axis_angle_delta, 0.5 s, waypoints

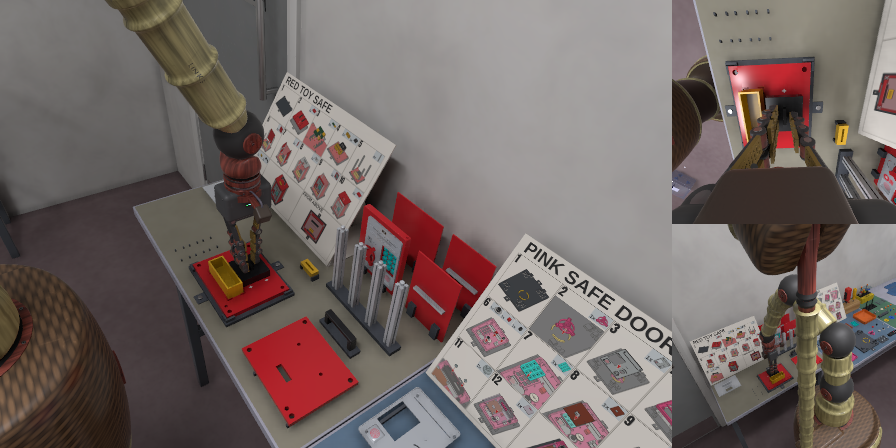R 486 61 864, 0 0 -100, 100 0 0, 18. Base. Camera 207 -564 1514, 48 60 -63, 81 -58 7

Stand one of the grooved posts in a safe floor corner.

position: 2.6 -6.7 8.0; rotation: 0.95 0.01 0.32 0.1; gripper: 3.6
base: 0.0 0.0 0.0
